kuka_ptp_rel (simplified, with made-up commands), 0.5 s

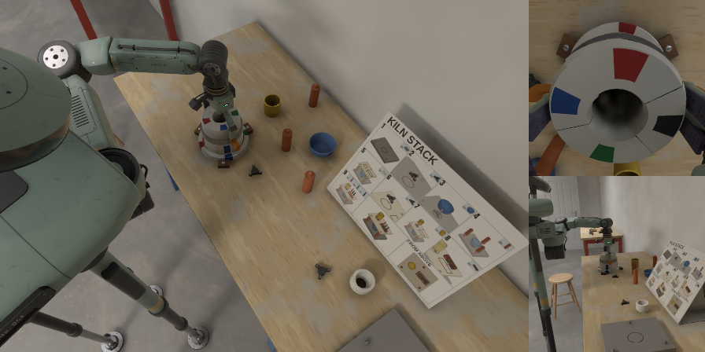R joints -72 108 78 125 -112 -90 -36, 599 40 918, 0 0 -100, 32 95 0, 120. Torso joints 619. Base. Camera 121 -485 1788, 41 30 -86, 62 -79 1

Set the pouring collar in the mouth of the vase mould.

PTP_REL {A1 4.17, A2 3.25, A3 -9.32, A4 -4.04, A5 -7.61, A6 -6.79, A7 -4.45}
GRIP(79.8)
SET_torso({t1 1.0})
